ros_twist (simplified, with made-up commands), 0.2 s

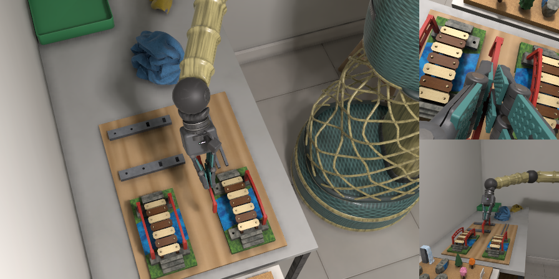R 677 466 982, -15 53 -84, 96 28 0, 5. Camera 710 1081 2299, -3 -48 -88, -100 3 2

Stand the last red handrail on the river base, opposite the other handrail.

twist: {linear: {x: -0.140, y: 0.092, z: -0.082}, angular: {x: 0.00, y: 0.00, z: 0.00}}
gripper: {position: 0.000}
